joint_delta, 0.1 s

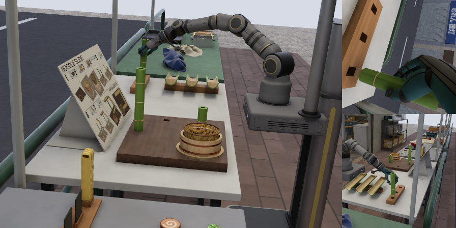R joints 46 53 25 56 27 31 -118, 666 -302 147, 51 -49 -71, 70 72 0, 26, tips 15 20 105, 17 59 106, 3 58 105. Torso joints 502. Base. Camera 399 1877 582, 5 -95 -32, -100 -7 6

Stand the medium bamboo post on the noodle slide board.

R497494499501499504505485t500513497i500494499m500494498
